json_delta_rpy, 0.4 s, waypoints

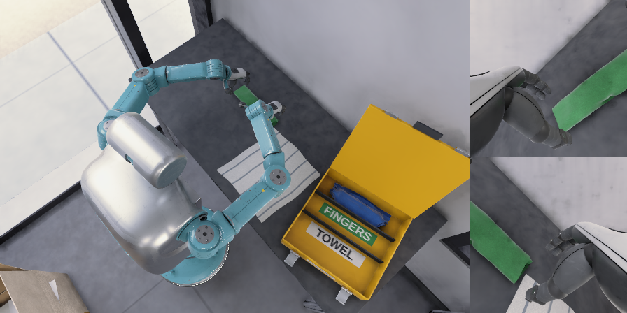R 632 1 101, 0 0 -100, 100 -3 0, 75, tips 15 2 125, 21 92 126, 4 92 126. L 643 219 101, 0 0 -100, -100 8 0, 75, tips 15 -2 124, 21 -92 126, 4 -91 125. Base. Camera 78 -438 1339, 24 31 -92, 73 -68 -4

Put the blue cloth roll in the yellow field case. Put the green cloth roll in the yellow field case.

{"right": {"position": {"x": 5.9, "y": 23.5, "z": -13.9}, "rotation": {"roll": 0.0, "pitch": 0.1, "yaw": -1.7}, "thumb": {"thumb_x": 0.1, "thumb_y": 0.1, "thumb_z": 0.0}, "index": {"index_x": -0.1, "index_y": 0.2, "index_z": -0.1}, "middle": {"middle_x": 0.1, "middle_y": 0.6, "middle_z": -0.1}}, "left": {"position": {"x": 11.9, "y": 21.8, "z": -13.8}, "rotation": {"roll": 0.0, "pitch": 0.0, "yaw": -1.2}, "thumb": {"thumb_x": 0.1, "thumb_y": 0.0, "thumb_z": 0.0}, "index": {"index_x": 0.0, "index_y": -0.2, "index_z": 0.0}, "middle": {"middle_x": 0.0, "middle_y": -0.2, "middle_z": 0.0}}}
